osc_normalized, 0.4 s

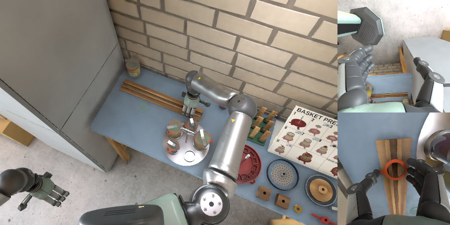R 569 -423 41, -1 0 -100, -72 70 0, 62, tips 0 -41 145, 23 37 147, 0 39 147, -23 37 147. L 353 289 244, -1 0 -100, 83 55 -1, 94, tips 0 57 145, 23 -54 147, 0 -55 147, -23 -54 147. Base. Camera 57 -110 1291, 39 -14 -91, -36 -93 -1

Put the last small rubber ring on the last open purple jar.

[-0.077, -0.329, 0.267, -0.001, -0.003, 0.289, 0.07, 0.000, 0.000, 0.000, 0.000, -0.007, 0.000, 0.000, -0.008, 0.001, 0.000, -0.007, 0.000, 0.000, 0.000, 0.000, 0.000, 0.000, 0.000, -0.49, 0.000, 0.000, 0.000, 0.000, 0.000, 0.000, 0.000, 0.000, 0.000, 0.000, 0.000, 0.000, 0.000, 0.000, 0.000]
